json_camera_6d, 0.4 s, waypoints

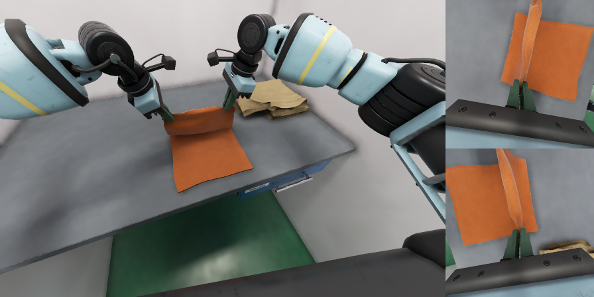R 15 -144 498, -30 55 78, -34 -82 45, 5. L -164 -96 454, 22 40 89, 33 83 -45, 5. Base. Head -8 48. Camera 1234, 0 -67 -74
{"right": {"position": [0.015, -0.144, 0.498], "rotation": [-0.890, 0.129, -0.438, -0.342, -0.825, 0.451], "gripper": 0.005}, "left": {"position": [-0.164, -0.096, 0.454], "rotation": [0.918, -0.394, -0.048, 0.332, 0.828, -0.451], "gripper": 0.005}, "base": [0.000, 0.000, 0.000], "head": [-0.139, 0.838]}

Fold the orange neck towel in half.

{"right": {"position": [0.032, -0.080, 0.495], "rotation": [-0.874, 0.161, -0.459, -0.327, -0.893, 0.310], "gripper": 0.000}, "left": {"position": [-0.147, -0.033, 0.452], "rotation": [0.933, -0.353, -0.063, 0.318, 0.895, -0.312], "gripper": 0.000}, "base": [0.000, 0.000, 0.000], "head": [-0.139, 0.838]}
